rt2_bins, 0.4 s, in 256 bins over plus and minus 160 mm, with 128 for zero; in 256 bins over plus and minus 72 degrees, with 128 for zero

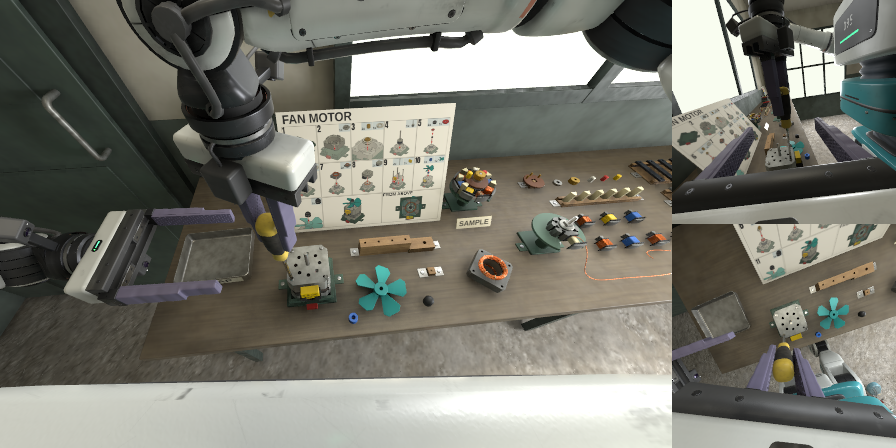R 339 83 1056, -1 0 -100, -40 -92 0, 31. L 330 174 1037, 8 -100 -5, -100 -8 0, 112. Base. Head -1 54. Camera 143 -1 1353, 59 -1 -81, -2 -100 0

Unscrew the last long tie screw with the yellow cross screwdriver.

0 128 129 128 128 128 217 255 128 128 128 128 128 128 32 128 128 128 128 128
